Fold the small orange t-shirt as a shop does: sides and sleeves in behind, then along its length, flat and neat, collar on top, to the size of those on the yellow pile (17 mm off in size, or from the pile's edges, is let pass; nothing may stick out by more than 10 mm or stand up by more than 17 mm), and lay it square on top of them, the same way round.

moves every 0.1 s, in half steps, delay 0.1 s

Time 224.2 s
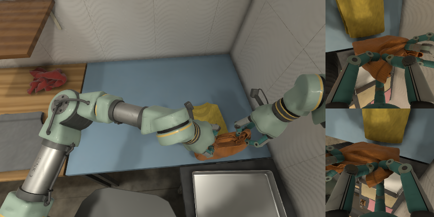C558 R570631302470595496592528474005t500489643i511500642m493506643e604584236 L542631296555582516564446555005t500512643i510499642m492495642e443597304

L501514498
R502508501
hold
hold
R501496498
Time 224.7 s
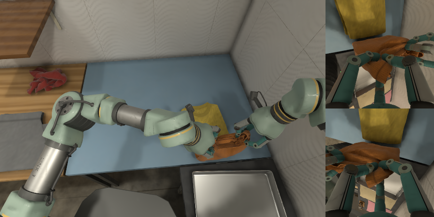C558 R570633302470595496593528474005t500489643i511500642m493506643e605585236 L543634297555582516564446555005t500512643i510499642m492495642e444599305

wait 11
R499500504501502498500 L494500500498498499500
R498506508 L494504505
R496510511 L493510510
R497512516500502500500 L492512512498498499500
R496512518500504500500 L491512514
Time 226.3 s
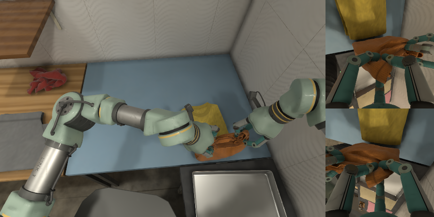C558 R570635303470595497592528473005t500489643i511500642m493506643e605586237 L543635298555582516563447556005t500512643i510499642m492495642e443601305

R496512520 L493512517498496499500
R497512522499506497500 L491512520497496501500
R497512524499506497500 L493512523496494501500
R496512526499508497500 L492510525496494501500
R495512528499508497500 L492512527496494501500
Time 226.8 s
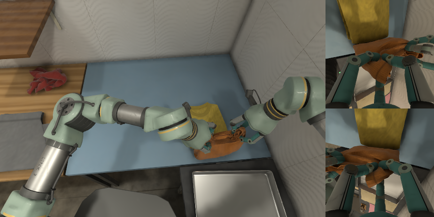C558 R569638308470595496591527469005t500489643i511500642m493506643e603587242 L542639303555582516561448559005t500512643i510499642m492495642e442603306

R497512530498508499500 L491512529495492503500
R496512532498508499500 L492512531493492502500
R498514533498510499500 L492512531493492502500
R496514532499510497500 L492514531493492502500i471512477
R496516532499512497500 L492516531493490502500m527516477
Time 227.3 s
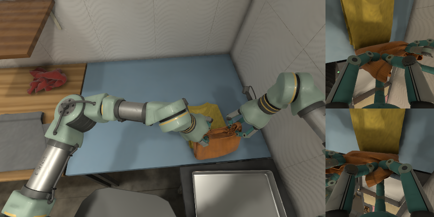C558 R568642315470595496589526463005t500489643i511500642m493506643e600588247 L541642309553583515559451564005t500512643i510499642m492495642e441606307

R496518532499512497500 L492516531493488502500
R498520533496516499500 L493518529491486501500
R498520533496516499500 L493518529491486501500t500478486
R498520533496518501500 L493520529489484501500
R496520532496518499500 L493520529489484501500
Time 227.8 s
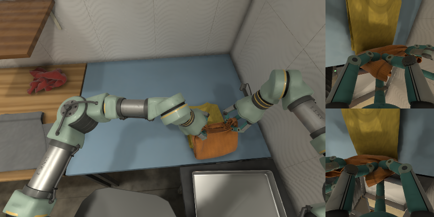C558 R568646321470595496585525454005t500489643i511500642m493506643e597589254 L541646316551585515553455572005t500512643i510499642m492495643e441609307

R497520530496518501500 L493520529489484501500
R497520530496518499500 L493520529489484501500
R499520529496518501500 L493520529491484501500
R499520531496518499500 L493522527491484501500
R497520529496516499500 L492520527491486501500
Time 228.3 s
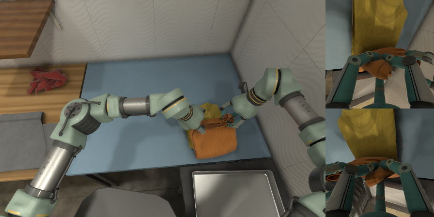C558 R567651328469595496579524443005t500489643i511500642m493506643e594592259 L540651322549586514545461580005t500512643i510499642m492495643e442612307

R497522529496514499500 L492520527491486501500
R498520527496512499500 L492518525491488501500
R498520527496512499500 L492520525493488502500
R498518525496512499500 L493518523494490500500
R499518523498510499500 L493518523494490500500
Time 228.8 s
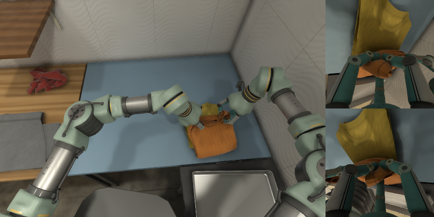C558 R566656333468595496574521436005t500489643i511500642m494506643e590595265 L539656328547587513538466586005t500512643i510499642m492495643e443615307

R500516521498510499500 L493516521494492500500
R498516520498508499500 L494516519494492500500
R498516518496508499500 L493514517494494500500
R498514518496508499500 L493514515494494500500
R500512515498508499500 L493512515494494500500
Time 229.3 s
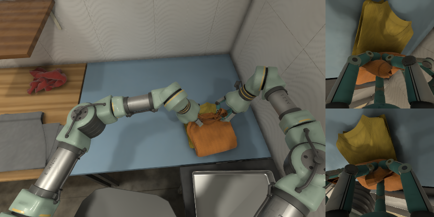C558 R566660338468595495570520431005t500489643i511500642m494507643e587598270 L539660332547588512534470589005t500512643i510499642m492495643e444618307

R500510513498506499500 L494510513
R501506509 L496504507497496501500
L495500503
R502500501501502498500
hold
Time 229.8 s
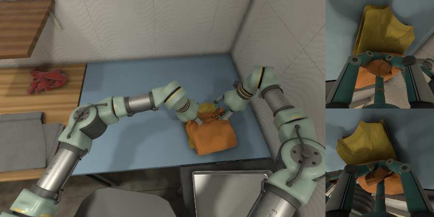C558 R565662340467594494568519429005t500489643i511500642m494507643e585600272 L539662334546588511532472590005t500512643i510499642m492495643e444619307

hold
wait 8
R502496501501502498500 L493494502
R501496503501504498500 L494494506499502502500
R501496504501506498500 L493496510499504502500
R500496506501508498500 L492496512
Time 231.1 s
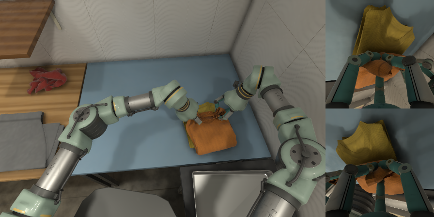C558 R565662340467594495567519428005t500489643i511499642m494507643e584600272 L538662335546588510533472590005t500512643i510499642m492495643e445619307

R500498506501510498500 L492498512499504502500
R499498508500510500500 L492498512497504501500
R500500506500510500500 L492498512
R500500506500508500500 L492498512497502501500
R500502506500508500500 L493500510499502504500
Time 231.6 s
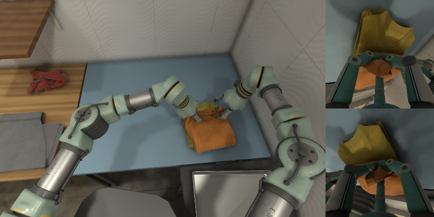C558 R565662342467594496562519424005t500489643i511499642m494507643e584601273 L538663338545589508536474589005t500512643i510499642m492495643e446619306

R498504506 L493502510
R501504504500506500500 L493504508
R499504502500506500500 L492504506499500502500
hold
R500500500
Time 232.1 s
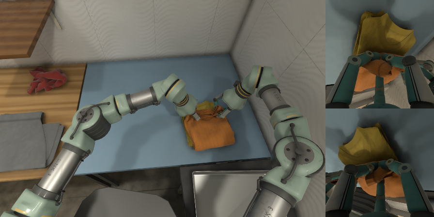C558 R564664343466594497559519422005t500489643i511499642m494507642e583602274 L537664340544590507537475589005t500512643i510499642m492495643e447619306

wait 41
Rm525482477
Rt500515491i478494485m517487485 Lt500486491i478507485m519512485
Rt500498499i497505498m499498498 Lt500502500i497496498m500501498
Rt500484503i512514504m483507504 Lt500516503i513487503m485492503
Rt500481503i516516504m480509504 Lt500518504i516485504m481489504
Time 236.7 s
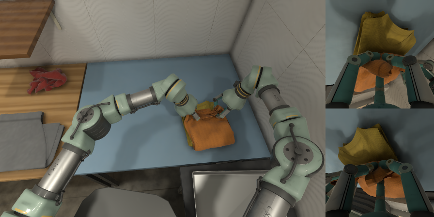C558 R565664343466594497559519422012t500485644i513503643m489508643e583602274 L537664340544590507537475589012t500517644i512496643m488494643e447619306

Rt500481503i517516504m480509504 L496496499t500517503i518485504m482489504
Rt500492502i509507502m490505502 Lt500506501i509494502m491494502
Rt500499500i503502500m497501500 Li503499501m498499501
Rt500501500m502499500 Li499501500m501501500
Rt500505498i494496498m508496498 Lt500496499i495503498m506504498
R498496499t500508497i489493496m512494496 L496498501t500492498i490506497m510506497
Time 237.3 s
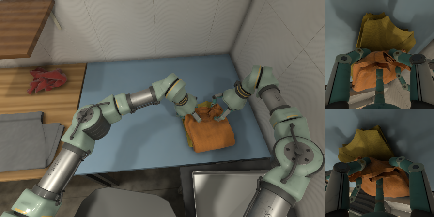C558 R565664343466594497559519421046t500469647i527516646m473515647e583602274 L537664340544590507537475589045t500531647i527485647m473485647e447618306

R499498502t500509497i488493496m512493495 L495498503t500494499i493504498m507504498
R498498506t500505499i494496498m506496498 L494498505i497502499m503502499
R498500506t500501501i499500501m500500501 L494500506
R498498506i502501502 L492500506i501500501m499499501
R501498504t500499501i503501502m497502502 L492500506i501499501
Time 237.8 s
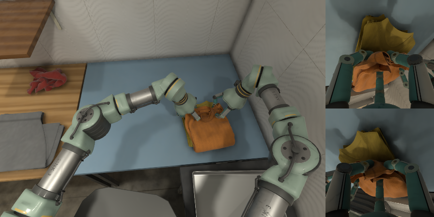C558 R565664345466594497559519421025t500477645i517510644m484509644e581603276 L536664341544590507537475589030t500524645i520489644m481489645e447619306

R501498504t500499501 L492498504t500501500i501499501m498499501
R501500504i502501501 L494498506t500501501i501499501
R498500506m499501501 L494498506
R498500506i501501501m499501501 L494500506
R498498506 L492500504
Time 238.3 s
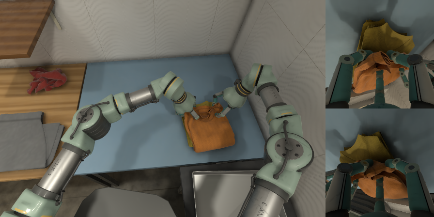C558 R566664346466594497559519421030t500476646i520511645m481511646e579604278 L535665343544590507537475589033t500525646i521487646m479488646e447619306

R499498504 L492500504
R499498502 L492498504
R499498502 L495498503
R498498499m499500500
hold
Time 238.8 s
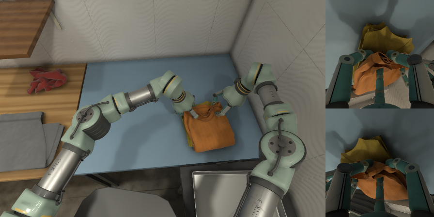C558 R566665348466594497559519421031t500476646i520512646m480512646e577605279 L535665344544590507537475589034t500525646i521487646m479488646e447619306

hold
Ri501500500
hold
hold
R495496494 L495496496
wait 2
R495496494
hold
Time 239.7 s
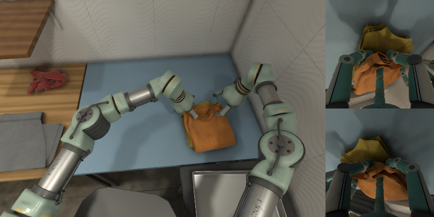C558 R566665348466594497559519421032t500476646i521512646m479512646e577604279 L534665344544590507537475589034t500525646i521487646m479488646e447619306

hold
R497498497506498500500 L496498501503500503500
R497498501511498497500t500498500i501501500m499501500 L495498503508498507500t500501500i501499500m499499501
R499498504516496497500t500496501i503502501m496502501 L492496504515498511500t500503500i504498500m496498501
R498496506520496496500t500495501i504503501m495503501 L492496504519496514500t500504500m496497501
R498496508523496495500t500493500i507504500m493504500 L492494506522496515500t500507500i507497500m493496500
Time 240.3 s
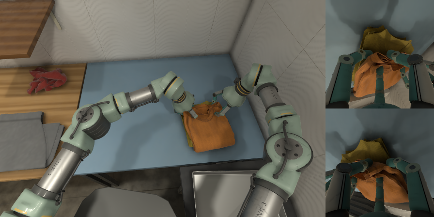C558 R566665349467594503561524424038t500472647i523513647m477513647e581604276 L534665345539591513538471588039t500528646i524486646m476486647e448617306

R498494508525496493500t500497500i504502500m496502500 L492494506522496517500t500504500i504498500m496498500
R498492508528496492500t500494500i506504500m494503500e532494472 L492492506526496519500t500506500i506497500m494497500
R498492508530496493500t500496500i503502500m496502500e532494472 L492490506526496519500m497498500
R497492510527496494500t500494500i505503500m495503500 L491490508524496516500t500506500i505497500m495497500
R496492511522496497500t500497500 L491490510520496515500
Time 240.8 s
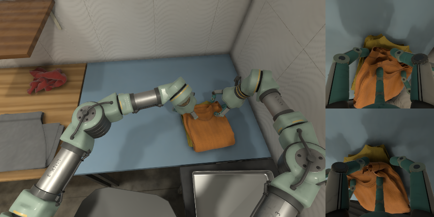C558 R566664352471594521564535432054t500465646i530517647m469518647e589602269 L532664348526592530539462583055t500536647i531482646m469482647e450612305

R496494511514496496500t500496500i504502500m496502500 L491494510t500504500i503498500m497498500
R496496511507498498500 L493496510
R497498510i502501500 L493500508
R495498509 L493500508
R498498508 L494500506
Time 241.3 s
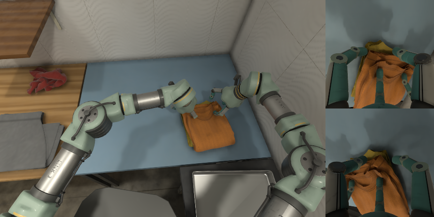C558 R566664355472593526566538435063t500461647i534519647m465520647e589602269 L531664350522591535540459582063t500540647i534481646m466481647e452610304

R496498507 L494498506
R498498508 L494498505
R496496507m501500500 L494498505
R496496505 L494498505
R497496503
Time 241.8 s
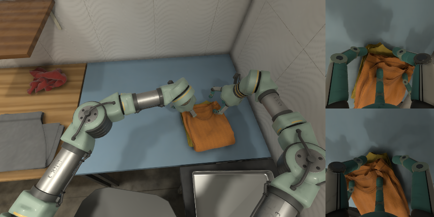C558 R566664357472593526566538435063t500461647i534520647m465520647e587603271 L530664352522591535540459582063t500540647i534481646m466481647e452611304

L496496501
hold
L496496499m500499500
Rm501500499
hold
hold
hold
Rm499500501
R498496499
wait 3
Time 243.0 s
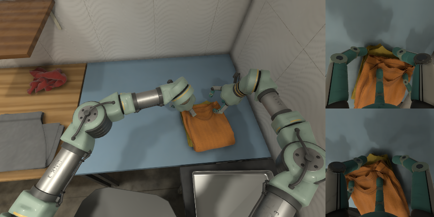C558 R566664357472593526566538435063t500461647i534520647m465520647e586603271 L530664352522591535540459582063t500540647i534481646m466480647e451611304

hold
Rm501500500
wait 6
Rm501499499
hold
hold
hold
R499494497498500499500m499500501 L496494499498500499500
R498488499497500497500 L496490499496500499500
R496484499493500496500 L496486499492500498500
R494480498492500493500t500503500i498499500m503499500 L497484497490498497500t500497500i498501500m502502500
R495480494490500493500t500505499i494497498m507497498 L497484495489498496500t500495499i494503499m506504498
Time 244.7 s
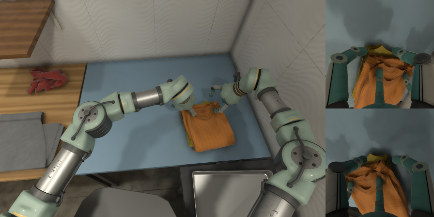C558 R566663357474594523566535434063t500461647i534520647m465519647e584601273 L530663352523592532540461583063t500540647i534481646m466480647e452610304

R496482492490500491500t500503500i497499500m503499500 L499482491486498498500t500497500i498501500m503502500
R495484490488500490500t500504499i494497499m506497499 L497484489486500498500t500496499i495503499m505503499
R495484488488500490500t500512497i486492496m514491496 L498484487484498497500t500488497i486508496m514508496
R495484488488500492500t500504501i497498501m503498501 L496486486485498495500t500496501i497502501m503502501
R496486486488500492500t500507499i492495498m508495498 L495486484485498495500t500498500i497502500m503502500
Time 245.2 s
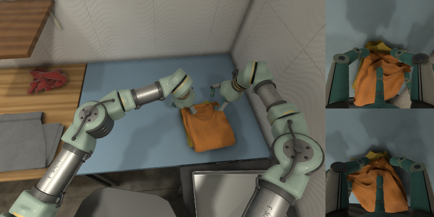C558 R566660356479597516568526431039t500471645i523514644m477513645e579598276 L530660351524594523538469587040t500529645i524486644m476486644e453609303

R496490486488502492500t500498502i502501502m497502502 L495490482485498495500t500490498i488507496m512507496
R497492484487502489500t500503499i496497499m505497499 L493492483486498498500t500497501i498501501m502501501
R499492485488502490500t500511496i487492494m514492494 L493494481486498498500t500498501
R499494485488500490500t500503501i499499501m502499501 L493496481486498498500t500499500i499501500m502501500
R499496485490500493500t500500502 L493496481487498496500t500490496i487507494m513508494
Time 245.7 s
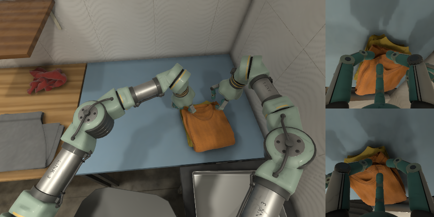C558 R566658354486599508569516429022t500478644i516509643m485509643e575596278 L530659347526596514536477590033t500525646i521488646m479488646e453609303

R498498487490500493500t500498501i502501502m498501502 L491498481487498496500t500498500i498501500m502501500
R499498489492500493500t500506498i492496497m507496497 L490500484489500496500t500495499i494503498m506503498
R499498491492500493500t500500501i501501501m498501501 L490500486490500497500t500505503i508496504m492495504
hold
Li507496503m493496503
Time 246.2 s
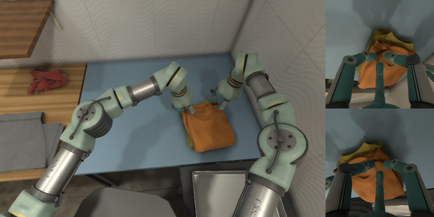C558 R566658352490600501569507428023t500478646i516509645m484509645e572595280 L528659344529596506535484592022t500521645i516491644m484491645e451609304

Rt500499500m497502501 L497498495
hold
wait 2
R494498498501496504500t500502499i498499499m503498499 L500498500502502501500t500498499i498501499m502501499
R490498499502490507500t500507497i491495496m509495496 L506496502506506500500t500493498i492505497m508505497
R487498500505486512500t500502500i498499499m503498499 L511496506511510499500t500498499i498501499m503502499
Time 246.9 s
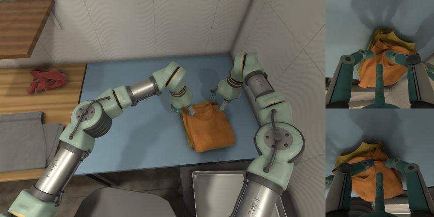C558 R566659352490600500570507429029t500477646i519511646m481511646e572596280 L529659344529596505535484592030t500523646i520488646m480488646e452610304

R487498502504482514500t500506498i492495497m508495496 L513498506513512498500t500493498i492505497m509505497
R487500502505480516500t500498502i503502502m496502502 L512500508513514498500t500500501i500500501m500500501
R484502503505478518500t500502500i497498500m503498500 L510502507513514498500t500495499i494503498m505503498
R485506501507476519500t500497502i505503503m495503503 L510506507516514497500t500504502i504497503m495497503
R487508502507478519500t500498501 L509508505516514497500m495497502
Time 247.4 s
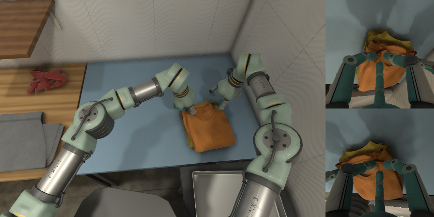C558 R564659353479598501577517439019t500481646i515508645m485508645e572599281 L532660346530595511543476587016t500517645i513492644m487493644e453610303

R489512501507480519500 L508512502513514498500
R490514499503482516500 L506512502511512497500
R492514498 L504514501
R492516498 L502514501504504499500i501500500
R495514496 L500514500
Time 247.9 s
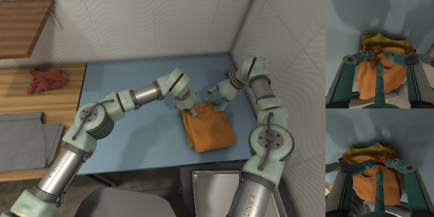C558 R562662354468595501582528450026t500479647i518511647m482510647e571604283 L534663348533593516550468581026t500521647i518489647m482489647e452613304

R495514494 L499512497
hold
hold
hold
hold
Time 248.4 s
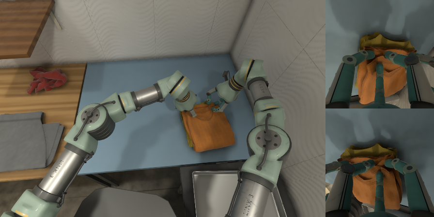C558 R562665354468595501582528450026t500479647i518511647m482510647e571605283 L534665348533593516550468580027t500521647i518489647m482489647e453614304

R497498495
hold
hold
R496498492
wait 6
R496498492t500502500i498499500m502499500 L499498496t500497500i498501500m502501500
R497500491t500505498i494496497m506497497 L500500494t500495498i494503497m506503497
